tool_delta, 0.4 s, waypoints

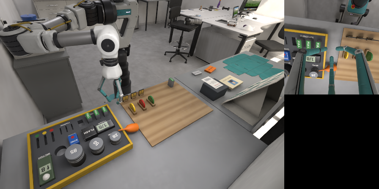R -112 490 521, 0 100 1, 99 0 17, 35, tips 0 -24 199, 21 12 199, -20 12 199. Base. Camera 598, 3 65 76, 100 -5 0

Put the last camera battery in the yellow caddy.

R585652497500500458501t500500500i500500500m500500500 B500500500
